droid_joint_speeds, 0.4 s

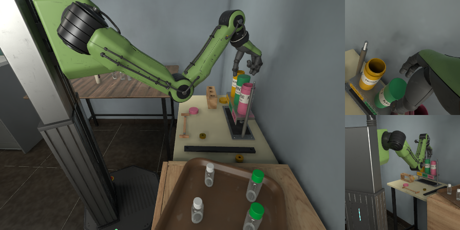R joints 45 4 95 -106 7, 633 -188 1029, -3 3 -100, 99 -15 -4, 65, tips 15 7 124, 24 87 126, 6 87 125, -10 40 66. Torso joints 702. Base. Camera 106 -739 1292, 28 79 -55, 93 -37 -6

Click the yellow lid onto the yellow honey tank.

[-0.03, -0.30, 0.19, -0.15, -0.39, 0.32, 0.000, 0.000, 0.000, 0.000, 0.000, 0.000, 0.000, 0.000, 0.000, 0.000, 0.000, 0.000, 0.000, 0.000, 0.000, 0.000]
